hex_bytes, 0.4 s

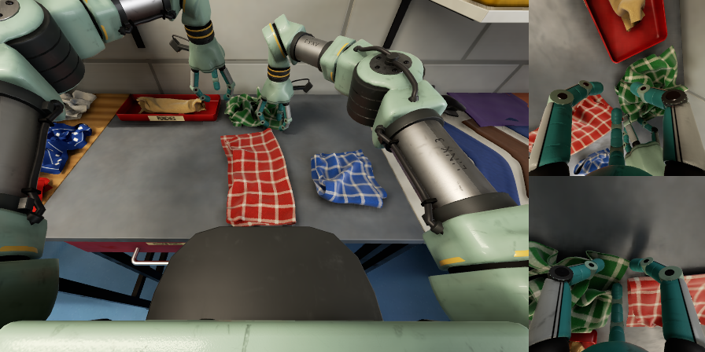R 38 404 544, 0 100 1, -38 1 -92, 43, tips 0 -29 147, 25 15 146, -25 15 147. L -141 305 551, 1 98 17, -11 -17 98, 46, tips 0 31 147, 27 -15 146, -26 -16 146. Base. Head 0 52. Camera 1204, 0 79 62, 100 0 0

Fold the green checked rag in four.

7DE7CD810800800800B35800800800800800800800800800800800800800800800ACD800800800800800800800800800800800800800800
